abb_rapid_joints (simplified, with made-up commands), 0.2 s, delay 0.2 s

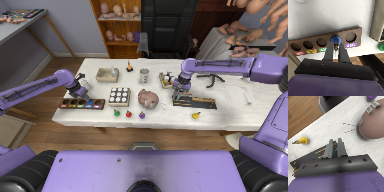R joints 124 39 37 101 -24 -80 79, 440 -208 113, -32 13 -94, 38 93 0, 14. L joints 125 74 38 107 -62 -84 -151, 455 397 85, 0 0 -100, -39 -92 0, 20. Torso joints 701. Base. Head 0 58. Camera 118 -1 652, 53 0 -85, 0 -100 0
T_ROB_R: MoveAbsJ [123.6,39.0,37.0,101.5,-24.0,-80.3,79.4], v10, fine, tool0;
T_ROB_R: g_MoveTo 14.3;
T_ROB_L: MoveAbsJ [125.1,74.3,38.3,107.1,-62.1,-83.7,-150.6], v10, fine, tool0;
T_ROB_L: g_MoveTo 19.9;
Set_torso [700.5];
Set_base [0.0,0.0,0.0];
Set_head [-0.1,58.1];

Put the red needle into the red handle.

T_ROB_R: MoveAbsJ [108.7,37.5,37.9,76.6,-17.1,-99.1,55.9], v500, fine, tool0;
T_ROB_L: MoveAbsJ [125.6,74.5,38.4,107.1,-61.5,-84.6,-150.7], v20, fine, tool0;
T_ROB_L: g_MoveTo 19.8;
Set_base [0.1,0.0,0.0];
Set_head [-0.1,57.9];
